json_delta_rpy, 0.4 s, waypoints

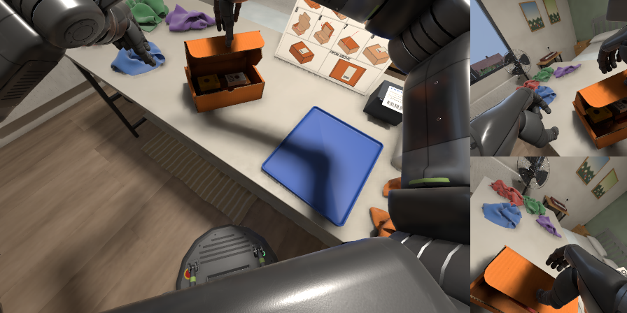R 656 -113 995, 11 1 -99, 99 10 11, 51, tips 15 14 124, 21 80 125, 4 80 125, -13 81 122, -28 83 109. L 580 84 1004, 28 -22 -93, -95 -17 -25, 17, tips 15 -25 124, 15 -70 125, 7 -43 74, -10 -41 66, -22 -39 60. Base. Camera 145 -16 1246, 46 -14 -88, -22 -97 4

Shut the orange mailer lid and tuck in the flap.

{"right": {"position": {"x": -22.2, "y": -3.1, "z": -38.6}, "rotation": {"roll": -0.3, "pitch": -1.5, "yaw": 0.0}, "thumb": {"thumb_x": -0.9, "thumb_y": -0.1, "thumb_z": 0.0}, "index": {"index_x": 0.0, "index_y": 0.2, "index_z": 0.0}, "middle": {"middle_x": 0.0, "middle_y": -0.3, "middle_z": 0.0}, "ring": {"ring_x": 0.0, "ring_y": -0.2, "ring_z": 0.0}}, "left": {"position": {"x": -0.2, "y": -0.4, "z": 0.0}, "rotation": {"roll": 0.1, "pitch": 0.0, "yaw": 0.0}, "thumb": {"thumb_x": 0.1, "thumb_y": -0.1, "thumb_z": 0.0}, "index": {"index_x": -0.1, "index_y": 0.4, "index_z": 0.0}, "middle": {"middle_x": 0.0, "middle_y": -0.1, "middle_z": 0.2}, "ring": {"ring_x": 0.0, "ring_y": -0.1, "ring_z": 0.0}, "little": {"little_x": 0.2, "little_y": 0.0, "little_z": 0.0}}, "base": {"forward": -0.1, "left": 0.0, "turn_left": 0.0}}
